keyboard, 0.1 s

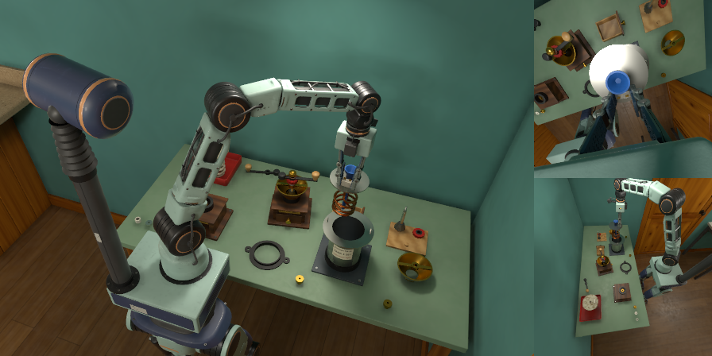R 240 883 941, -2 100 0, 91 1 -42, 29. Base. Camera 1274, 0 68 73, 100 -1 0

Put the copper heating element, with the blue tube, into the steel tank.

> d6 f16 s6 q2 x11
